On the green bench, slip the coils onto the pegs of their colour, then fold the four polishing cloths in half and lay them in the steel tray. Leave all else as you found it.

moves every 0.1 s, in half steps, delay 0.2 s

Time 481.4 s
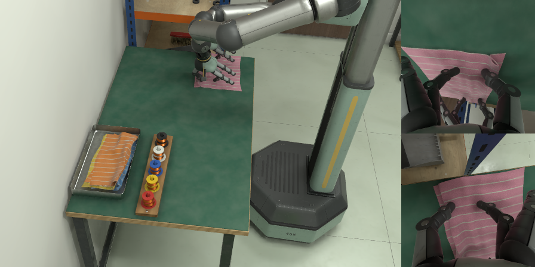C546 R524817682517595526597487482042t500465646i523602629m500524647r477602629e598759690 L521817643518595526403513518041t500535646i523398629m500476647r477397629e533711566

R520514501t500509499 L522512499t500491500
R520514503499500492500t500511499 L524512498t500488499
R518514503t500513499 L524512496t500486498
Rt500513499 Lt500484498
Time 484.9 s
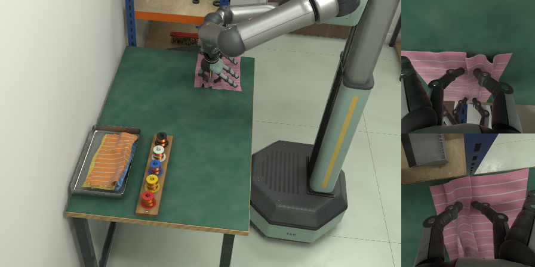C546 R527819682506596527599498485015t500481645i523602629m500513647r477602629e606761695 L524819643506596527401502515013t500518645i523398629m500487647r477397629e535713560

R506506504t500507499m500495500 Lm500505500
Rt500507499m500495500 Lt500494500m500505500
Rt500507499m500495500 L508504499t500493499m500505500
R506504500m500495500 L508504499t500492499m500506500
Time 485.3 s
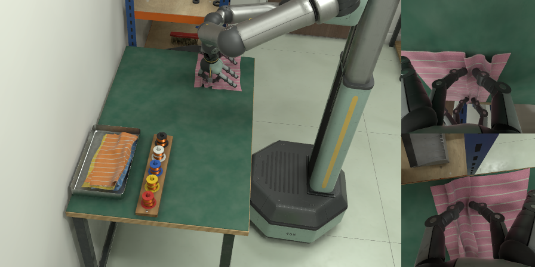C546 R527819682506596527599499485006t500484646i523602629m500507647r477602629e606762695 L523819643506596527401501515005t500516646i523398629m500493647r477397629e535713560

Rt500507499m500495500 Lt500492499
Rt500507499
R506504502 L508502499t500495498m500506498
R506504502t500508499 Lt500482491i500502501m500525486r500503503
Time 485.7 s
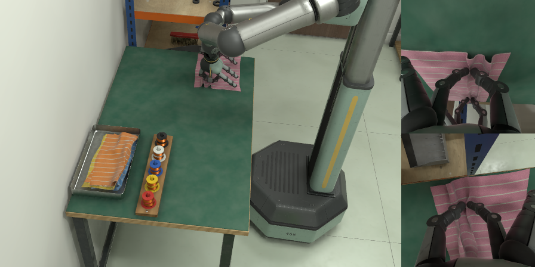C546 R527818682506596527599498484000t500486646i523602629m500504648r477602629e606762695 L523818643506596527401501515000t500513647i523398629m500495648r477397629e535713560

Rt500506498m500493497 L506502500500500500500t500471483i500505504m500540471r500506505
Rt500518491i500496503m500474485r500497503 Lt500464477i500506505m500546460r500506505
Rt500529482i500494505m500459469r500494505 Li500506505r500506505
Rt500535477i500494505m500453459 Li500506505r500506505
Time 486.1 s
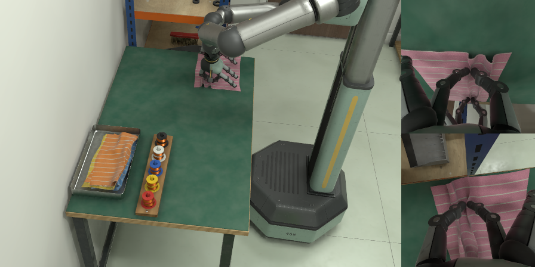C546 R527818682506596527599498485000t500487646i523602630m500504648r477602630e606762695 L524818643505596527401501515000t500513646i523402633m500496647r477402633e535713560

Ri500494505r500494505 Li500507505r500506505
Ri500494505r500494505 Li500507505r500506504
Ri500493505r500493505 Li500506504r500504503
Ri500493504r500493505 Li500505503r500503502
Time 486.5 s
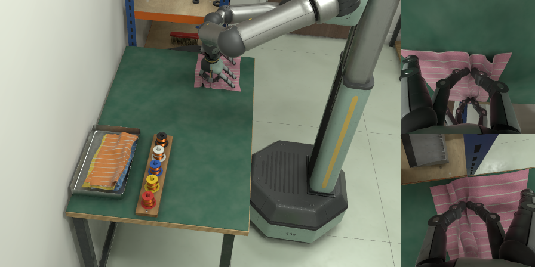C546 R527818682506596527599498485000t500487646i523594636m500503647r477595635e606762695 L524818643505596527401501515000t500513646i523409639m500496647r477409639e535713560

Ri500494504 Lr500503502
Ri500494504r500496503 Li500503502r500501501
Ri500493504 Li500503502r500501500
Ri500497502r500499500
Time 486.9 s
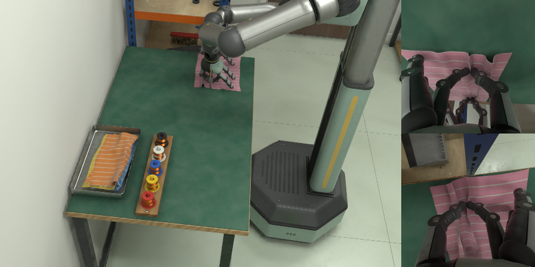C546 R527818682506596527599498485000t500487646i523587641m500503647r477589640e606762695 L524818643505596527401501515000t500513646i523414642m500496647r477412641e535713560

Rr500501499 Li500501500r500499500
R504502502i500499500e499500508 Li500499499
R504500502i500500499 L502498500i500500499
R504498502 L502496500i500502501r500499500
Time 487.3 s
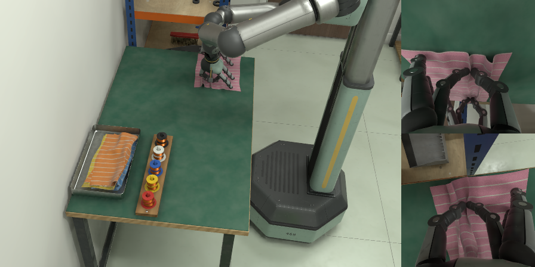C546 R527818682506596527599498485000t500487646i523583643m500503647r477584643e606762695 L524818643506596527401501515000t500513646i523417643m500496647r477413642e535713560

R502494500i500497501 L502492500i500504502r500503501
R502492500i500495502 L500490500t500468481i500505502m500541468r500503501
R502492500t500533479i500495503m500456463 L500490500t500474486i500505502m500535476
R502492500t500528484i500495502m500462472r500503498 L502492500t500480490i500505502m500527484
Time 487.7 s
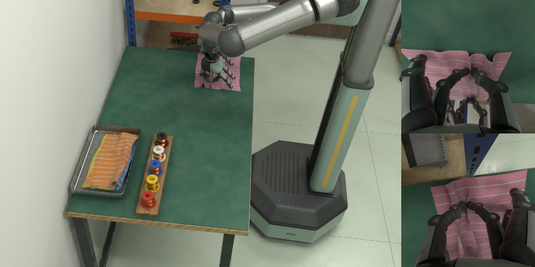C546 R527817683507596527599498485000t500488646i523580644m500503647r477584643e606762695 L524817643506596527401502515000t500513646i523420644m500496647r477416643e535712560

R502492500t500522488i500494503m500469480r500502499 L502492500t500480491m500526485r500495497
R502492500t500519491i500496501m500474485 L500492500r500493496
R502490500i500499500r500504498 L500490500i500499500
R502490500i500502499 L502490500
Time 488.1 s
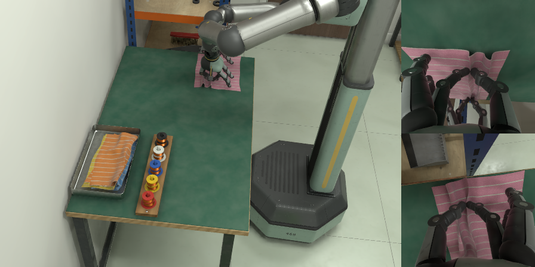C546 R527816683507596527599498485000t500487646i523574647m500503648r477585643e607762695 L524816643506596527401502515000t500513646i523424646m500496648r477417644e534711559

R502492500r500503498 L502492502r500497498
R502494500i500502499 L502492500
R502494500i500502499
L500498500
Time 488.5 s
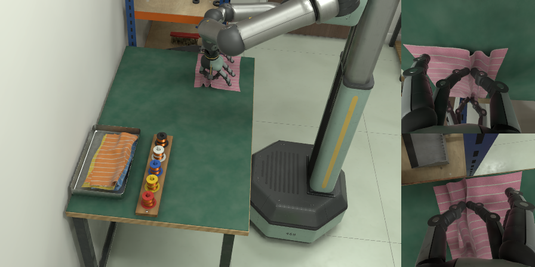C546 R527814682507596527599497485000t500487646i523576646m500503648r477586642e607762694 L524814643506596527401502515000t500513646i523423646m500496648r477413641e534711559

Li500500499
R500500502
hold
hold
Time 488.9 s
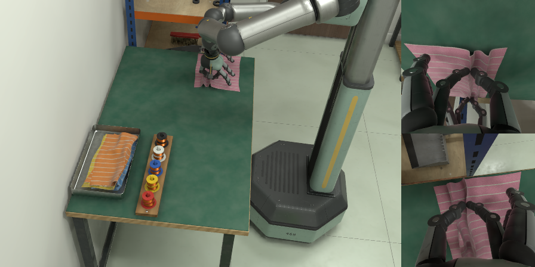C546 R527814682507596527599497485000t500487646i523577645m500503648r477586642e607762694 L523814643506596527401502515000t500513646i523423645m500496648r477413642e534710559

R502498500
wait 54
R504492500t500517492m500477487 L502492500t500482492m500523487
R504486500500498502500t500515493m500479489 L504486500498500502500t500484493m500521489
R504484500t500514494m500481490 L504484500t500485494m500519491
R506484500t500513494m500482491 L504484502496498502500t500486494m500518491
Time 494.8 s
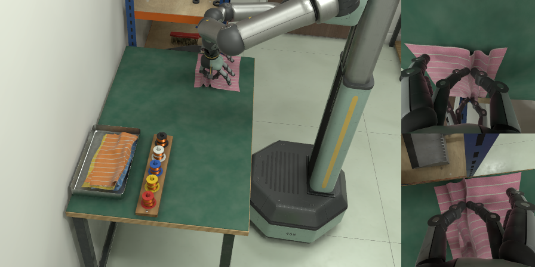C546 R527813682506596527599498485000t500487646i523577645m500504648r477586642e607762694 L523813643506596527401502515000t500513646i523423645m500496648r477413642e534710559

R504482500500500502500t500513495m500483492 L502484500t500487495m500517492
R504484500t500512495m500484492 L502484500m500516492
R504484500500500502500 L502482500498500502500t500488495
R504484498 L504482500m500515493
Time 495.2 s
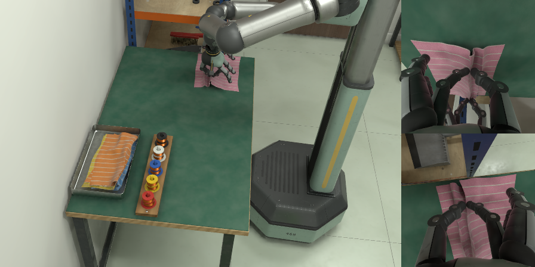C546 R528810683505596527599499485000t500487646i523577645m500504648r477586642e608762693 L524810643504597525401500514000t500513646i523423645m500496648r477413642e533708559

R506484500502500502500m500485493 L504484502498500502500
R506484500t500511496 L502484502496500502500e493486508
R504484500500498502500 L502484502e493484508
R504486500 L502486500
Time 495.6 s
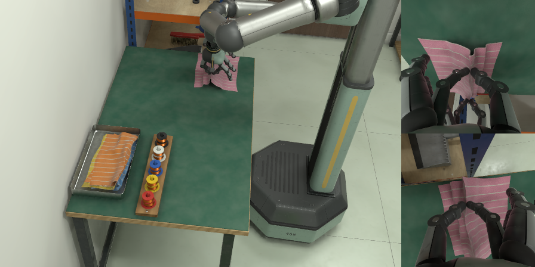C546 R528806682503596528599501485000t500487646i523577645m500504648r477586642e609763692 L524806643503597524401499514000t500513646i523423645m500496648r477413642e532706559

L504492500498500500500
R502496500
L502498500m500514493
hold
